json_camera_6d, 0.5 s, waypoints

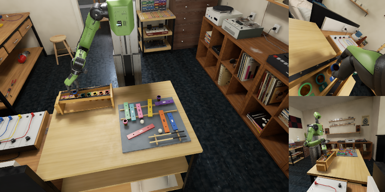R -512 -34 1279, 3 74 67, -76 45 -47, 14, tips 16 27 124, 16 66 125, 7 45 63, -10 43 55. Base. Camera 981, -3 -74 -68
{"arm": {"position": [-0.512, -0.034, 1.279], "rotation": [0.652, 0.496, -0.574, -0.758, 0.455, -0.468], "gripper": 0.014, "thumb": [0.016, 0.027, 0.124], "index": [0.016, 0.066, 0.125], "middle": [0.007, 0.045, 0.063], "ring": [-0.010, 0.043, 0.055]}, "base": [0.000, 0.000, 0.000]}

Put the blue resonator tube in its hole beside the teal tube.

{"arm": {"position": [-0.512, -0.026, 1.285], "rotation": [0.662, 0.489, -0.568, -0.749, 0.463, -0.474], "gripper": 0.000, "thumb": [0.020, 0.066, 0.105], "index": [0.023, 0.027, 0.104], "middle": [0.007, 0.045, 0.064], "ring": [-0.010, 0.042, 0.056]}, "base": [0.000, 0.000, 0.000]}
